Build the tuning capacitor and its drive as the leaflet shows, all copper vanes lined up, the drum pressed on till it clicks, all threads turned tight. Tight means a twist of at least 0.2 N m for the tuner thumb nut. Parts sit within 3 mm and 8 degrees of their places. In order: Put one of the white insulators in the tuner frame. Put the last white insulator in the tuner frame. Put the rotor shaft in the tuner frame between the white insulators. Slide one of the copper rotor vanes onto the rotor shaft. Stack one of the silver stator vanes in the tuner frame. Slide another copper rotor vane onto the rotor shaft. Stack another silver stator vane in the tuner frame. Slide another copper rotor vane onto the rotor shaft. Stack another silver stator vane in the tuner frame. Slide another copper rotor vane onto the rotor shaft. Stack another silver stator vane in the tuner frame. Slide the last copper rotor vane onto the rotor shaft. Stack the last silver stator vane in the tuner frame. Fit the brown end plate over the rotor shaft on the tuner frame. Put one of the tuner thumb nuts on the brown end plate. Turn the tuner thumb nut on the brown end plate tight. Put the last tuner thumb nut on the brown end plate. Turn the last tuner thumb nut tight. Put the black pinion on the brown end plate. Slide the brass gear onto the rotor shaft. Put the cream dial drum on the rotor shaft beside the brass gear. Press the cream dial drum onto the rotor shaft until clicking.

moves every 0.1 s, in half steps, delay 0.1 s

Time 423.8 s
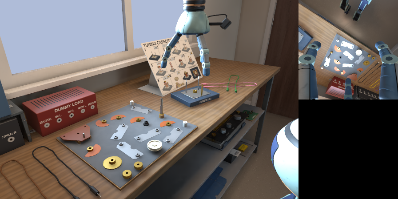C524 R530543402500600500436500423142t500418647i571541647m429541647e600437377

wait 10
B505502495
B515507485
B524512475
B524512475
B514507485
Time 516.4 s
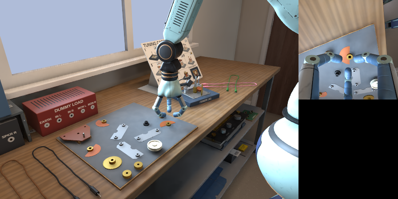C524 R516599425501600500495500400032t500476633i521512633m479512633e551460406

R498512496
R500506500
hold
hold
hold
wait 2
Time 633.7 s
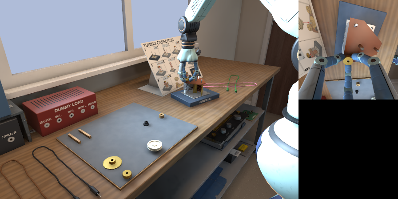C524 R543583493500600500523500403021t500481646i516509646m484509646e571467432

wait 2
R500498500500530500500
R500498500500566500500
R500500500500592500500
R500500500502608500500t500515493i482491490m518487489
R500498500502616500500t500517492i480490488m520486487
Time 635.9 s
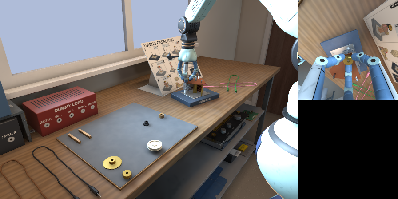C524 R543583493500600500541500591019t500482646i516508645m485509646e571467432

R500498500502618500500
R500498500500616500500
R500498500500616500500
R500498500502614500500
R500498500502602498500
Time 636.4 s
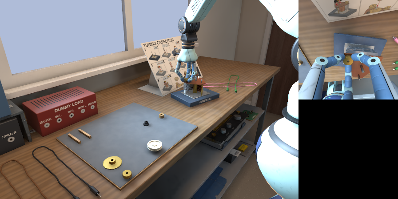C524 R543583493500600500600500504019t500482646i515508645m485509646e571467432

R500498500500578500500t500514493i483492491m516487490
R500496500500544500500t500505498i494497497m506495497
R500494500t500499500i501500500m499500500
R500490500t500497500i503501500m498502500
R500486500500496500500t500496500i503502500m497502500
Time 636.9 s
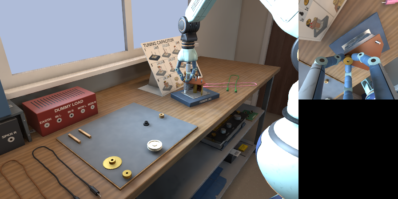C524 R543583493500600500585500448022t500481647i517509646m484510647e571467432

R500490500500470500500
R500498500500440500500m497501500
R500500500500412500500t500499500i501501500
R500500500500394500500t500499500i501501501
R500500500498390500500i501501501
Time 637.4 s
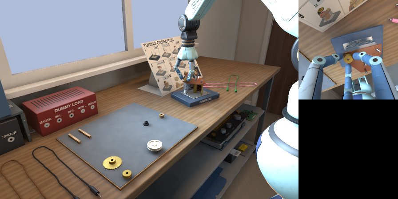C524 R543581493500600500599500487030t500477647i519511646m480512647e571466431

R500502500498388500500t500499500
R500502500500386500500i501501500
R500500500500388500500
R500498500498384500500
R500500500498386500500
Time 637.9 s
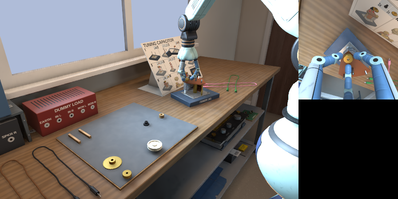C524 R543581493500600500560500580032t500476647i521512647m479512647e571466431

R500500500500388500500
R500500500500386500500
R500500500498386500500
R500500500498386500500
R500500500500388500500
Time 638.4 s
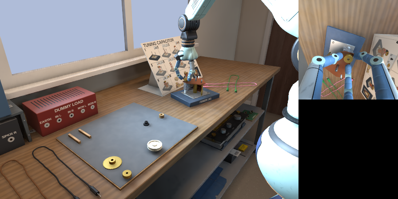C524 R543581493500600500456500590032t500476647i521512647m479512647e571466431

R500500500500388500500
R500500500498386500500
R500500500498388500500
R500504500500388500500
R500508500500388500500
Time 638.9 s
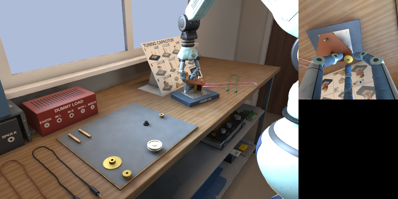C524 R543581493500600500400500505032t500476647i521512647m479512647e571466431

R500508500500402500500
R500506500500428500500t500505500i496497500m505498500
R500504500500458500500
R500502500500486500500t500505500i495497500m505497500
Rt500505500i495497500m504497500
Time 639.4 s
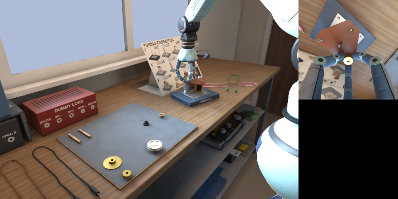C524 R543583493500600500425500434026t500479647i519511647m482511647e571467432

Rt500504498i494497497m506496497
Rt500510495i486492492m515491492
Rt500517491i478487486m523487485
Rt500518490i477487485m523487484
Rt500517491
Rm522487485
Ri478487486m522487486
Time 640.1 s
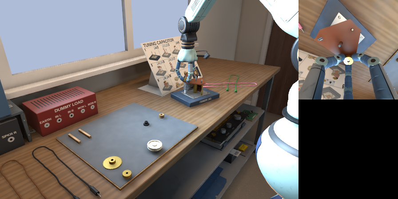C524 R543583493500600500426500433019t500482646i516509646m485509646e571467432

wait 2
R500498500500530500500
R500498500500562500500
R500498500500588500500
R502498500500604500500
R502498500500612500500
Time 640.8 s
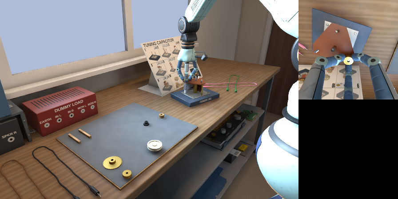C524 R543583493500600500402500478019t500482646i516509646m485509646e571467432

R500498500502614500500
R500498500502612500500
R500498500500612500500
R502498500500612500500
R502498500500612500500
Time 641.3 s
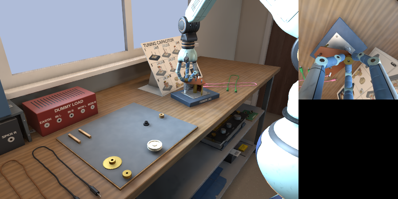C524 R543583493500600500434500575019t500482646i516509646m486509646e571467432

R500500500500614500500
R500500500502612500500
R502498500502612500500
R502498500500614500500
R500498500500614500500
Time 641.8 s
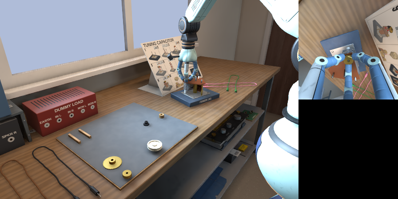C524 R543583493500600500535500594019t500482646i517508646m486509646e571467432

R500498500500612500500
R500498500500612500500
R502500500502614498500
R502500500502612498500
R500498500500608500500
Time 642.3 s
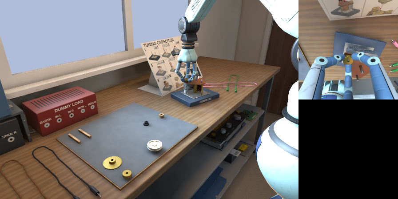C524 R543583493500600500599500514019t500482646i516508646m486509646e571467432

R500498500500596500500
R502498500500576500500t500513493i482491490m516490490
R502498500500544500500t500505498i494497497m506496497
Rt500499500i501500500m499501500
Rt500497500i503502500m498502500
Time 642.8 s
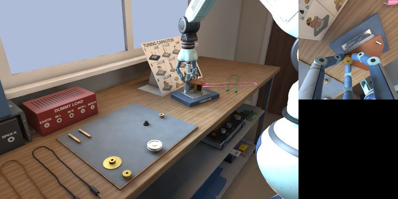C524 R543583493500600500586500449021t500481646i517508646m484509646e571467432

R500498500t500497500i503502500m497502500
hold
Ri502501500
R500500500t500499500i502501500m498501500
Rt500499500i501502500m498501500
R500494500t500499500m498501500
R500490502500496500500
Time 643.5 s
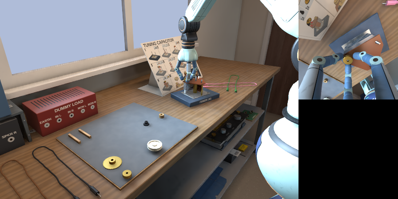C524 R543583493500600500586500449030t500477646i521511646m480511646e571467432

R500492502500470500500t500499500
R500496500500438500500
R500498500500410500500
R500500500500392500500
R500502500500384500500
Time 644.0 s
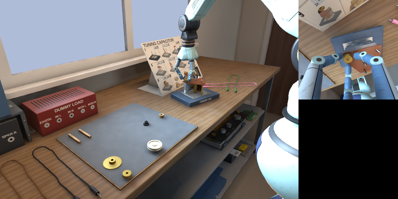C524 R543581493500600500599500489032t500476646i521512646m479512646e571466431

R500500500500382500500
R500500500498382500500
R500500500498382500500
R500500500500382500500
R500500500500382500500
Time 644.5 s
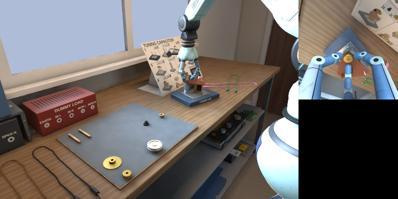C524 R543582493500600500553500585032t500476646i521512646m479512646e571466431

R500500500498384500500
R500500500498382500500
R500500500500382500500
R500500500500382500500
R500500500498382500500
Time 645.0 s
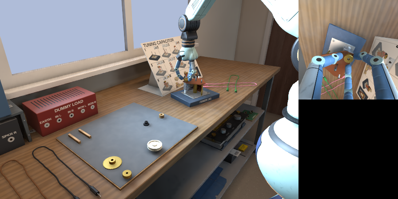C524 R543582493500600500448500585032t500476646i521512646m479512646e571466431

R500500500498384500500
R500500500500382500500
R500500500500384500500
R500502500500380500500
R500504500500382500500
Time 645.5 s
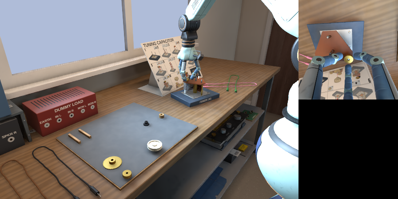C524 R543581493500600500400500490032t500476646i521512646m479512646e571466431

R500504500498384500500
R500504500498382500500
R500504500500384500500
R500504500500384500500
R500504500500400500500
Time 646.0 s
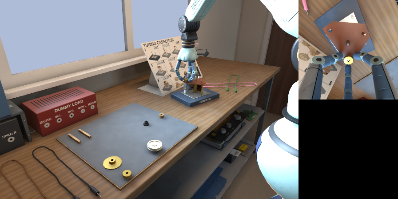C524 R543583493500600500465500406032t500476646i521512646m479512646e571467432

R500504500500424500500t500504500i497498500m504498500
R500504500500456500500
R500502500500486500500t500504500i497498500
Rt500504500i496498500m504498500
Rt500504500i497498500m499500500
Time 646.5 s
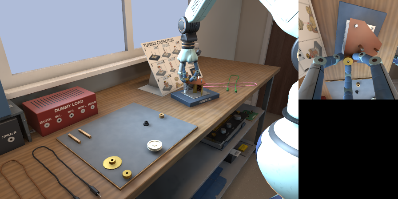C524 R543583493500600500523500403026t500479646i518511646m482510647e571467432

R500500500t500499500i497498500m499500500
Rt500506497i493495496m510494495
Rt500512494i486492492m518490491
Rm515491493
Rt500513494i485492491m516491491
hold
Ri486491492
Rm516490491
R500498500500504500500
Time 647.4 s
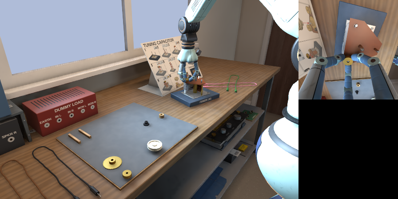C524 R543584493500600500523500403020t500482646i515509645m484510646e571467432

R500498500500528500500
R500500500500558500500
R500500500500586500500
R500498498502600500500t500513494i484492491m516488491
R500498498502606500500t500515493i481491489m518487489
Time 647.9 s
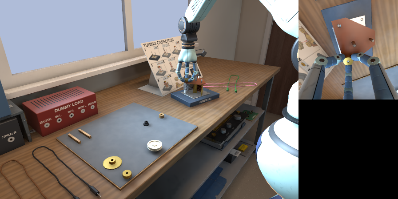C524 R543584493500600500472500404020t500482646i516508645m484510646e571467432

R500498500500608500500t500517491i479490487m520486487
R500498500500608500500t500518491m521485486
R500498500500612500500t500516492i480491488m518485488
R498498500500610500500t500517491i478489487m520484486
R498498500500610500500
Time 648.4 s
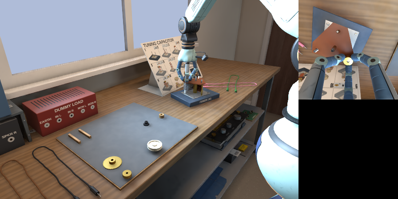C524 R543584493500600500403500475020t500482646i515508645m485510646e571467432

R500498500500608500500
R500498500500610500500i479490487
R500498500500608500500
R500498500500612500500t500515492i481491489m517485489
R500498500500610500500t500517491i480490487m519484487
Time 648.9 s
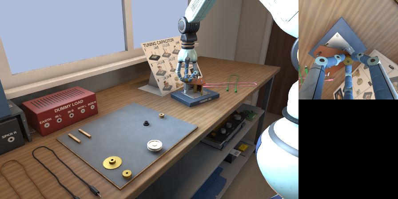C524 R543584493500600500429500570019t500482646i515508645m484510646e571467432

R500498500500612500500i479490487
R500498500500610500500t500518491
R500498500500610500500m520483487
R500498500500612500500
R500498500500612500500
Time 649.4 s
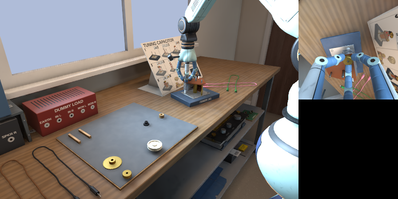C524 R543584493500600500526500597019t500482646i515508645m484510646e571467432

R500498500502608500500
R500498500502608500500
R500498500500610500500
R500498500500610500500
R500498500502612500500m519482486
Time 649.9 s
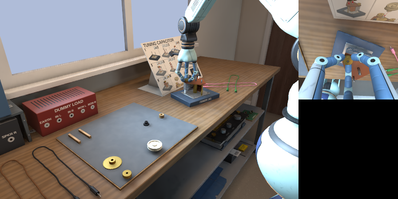C524 R543584493500600500596500527019t500482646i515508645m484509646e571468432

R500498500502608500500
R500498500500592500500
R500498500500572500500t500514494i484492491m515488491
R500498500502540500500t500505498i494497497m505495497
R500496500t500499500i501501500m499500500
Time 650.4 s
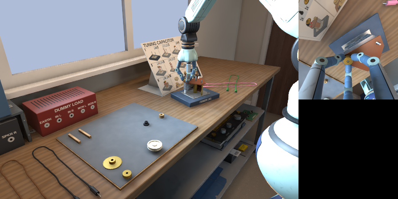C524 R543584493500600500584500446020t500482646i515508645m484510646e571468432

R500496500500502500500t500497500i502502500m497501500
R500498500t500496500i503502500m497501500
hold
Rt500499500
Rt500499500i502501500m498501500
R500500500t500499500i502502500
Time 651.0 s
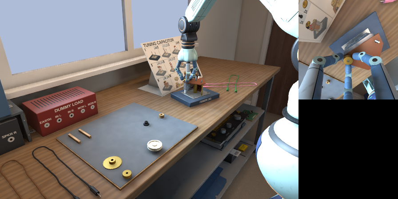C524 R543583493500600500583500444029t500477646i519510646m480512646e571467432

R500494500
R498488498500496500500t500499500
R498492498500472500500
R500498500500444500500
R500502502500420500500
R500504500500404500500
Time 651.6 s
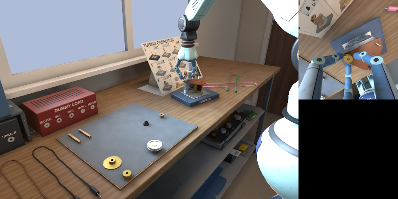C524 R543582493500600500593500464032t500476646i521512646m479512646e571466431

R500506500498400500500
R500506500498398500500
R500506500500412500500
R500504500500432500500t500504500i497498500m504498500
R500502500500462500500
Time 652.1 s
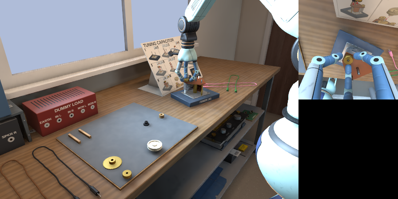C524 R543583493501600500586500551032t500476646i521512646m479512646e571467432

Rt500504500m504498500
Rt500504500i497498500m504497500
Rt500504500i497498501m504497500
Rt500499500i497498501m499500500
Rt500504498i497498498m505497497
R500502500t500511495i488493493m514492492
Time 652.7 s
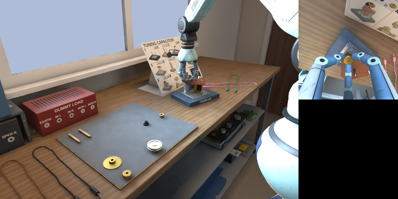C524 R543583493501600500577499564024t500480647i517509647m483510647e571467432

Rt500515493i484491490m519489489
Rm517490491
Rt500513494
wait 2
Rt500518491i479488487m523486486
Rt500520490i477487485m524485484
hold
R500500500500502500500m524485484
R500500500500504500500
R500498500500508500500
